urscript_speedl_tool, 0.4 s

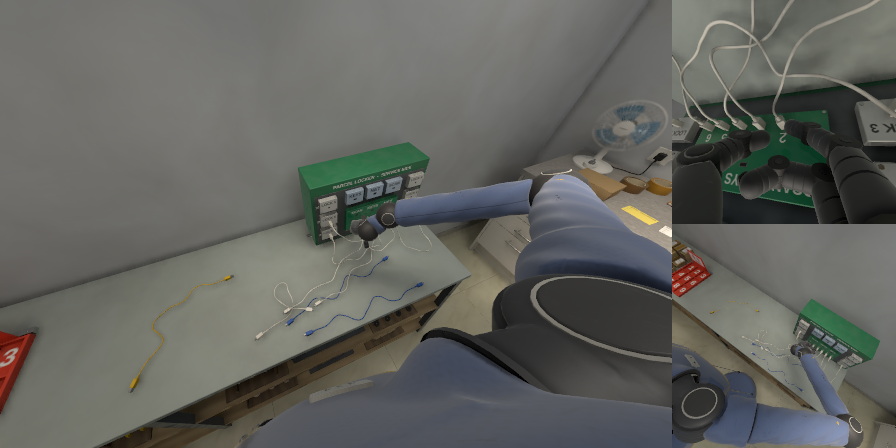R 115 785 720, 1 68 73, -100 6 -4, 0, tips 0 -29 170, 15 10 178, -15 -25 119. Base. Head -24 47. Camera 926, 0 73 68, 100 0 0

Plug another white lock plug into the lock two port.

speedl(in_tool([0.012, -0.033, -0.201, -0.32, 0.09, -0.28]), a=5)
rq_move(255)
set_thumb([0.000, 0.000, 0.000])
set_index([0.000, 0.000, 0.000])
set_middle([0.000, 0.000, 0.000])
set_base([0.000, 0.000, 0.000])
set_head([0.00, 0.00])
